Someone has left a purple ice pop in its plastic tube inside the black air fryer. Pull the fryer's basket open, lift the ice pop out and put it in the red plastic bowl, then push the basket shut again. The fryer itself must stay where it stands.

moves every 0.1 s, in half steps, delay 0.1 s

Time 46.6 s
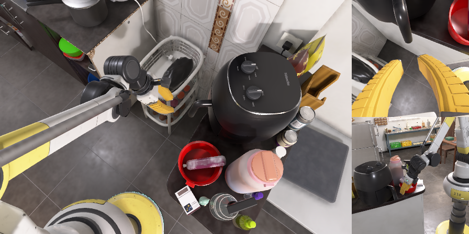C568 R497678332547588503505500400040e440557253

R480486498499500502540
R494496500499500502540
R500500500500500500540
R502502501500500500532
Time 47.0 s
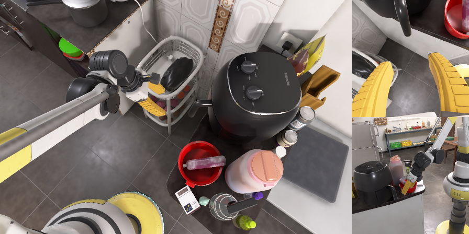C568 R491674332547588502505500400079e437555249

hold
hold
hold
hold
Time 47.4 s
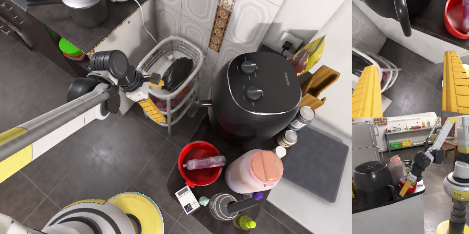C568 R491675332547588502505500400111e437555249

hold
hold
hold
hold
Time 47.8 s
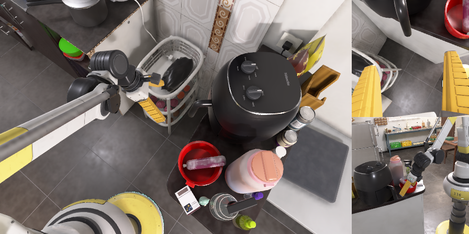C568 R491675332547588502505500400111e437555249

hold
hold
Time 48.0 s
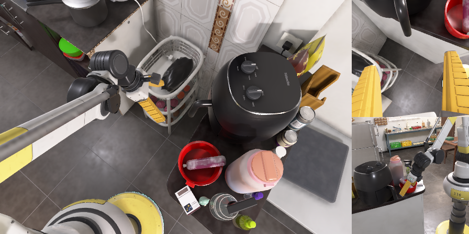C568 R491675332547588502505500400111e437555249

hold
hold
hold
hold
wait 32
done
